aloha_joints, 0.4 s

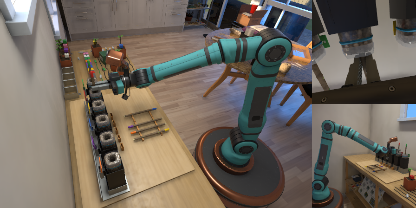R joints 9 8 110 131 39 -140, 898 -19 997, 94 34 -1, -34 94 -4, 10. Camera 696 626 1490, -9 -74 -67, -100 5 8
[0.152, 0.140, 1.925, 2.279, 0.686, -2.451, 0.09]

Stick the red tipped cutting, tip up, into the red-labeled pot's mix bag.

[0.152, 0.140, 1.925, 2.279, 0.686, -2.451, 0.23]
